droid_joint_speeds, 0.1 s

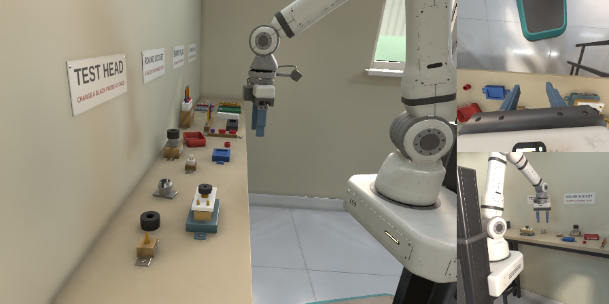R joints 23 6 122 -1 52 -18, 424 -156 151, -1 -1 -100, 8 100 -1, 54. Torso joints 409. Base. Camera 668 615 378, -20 -92 -35, -98 19 5

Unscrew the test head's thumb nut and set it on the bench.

[-0.47, 0.17, -0.17, 0.06, -0.06, 0.52, 0.61, 0.000, 0.000, 0.000, 0.00]
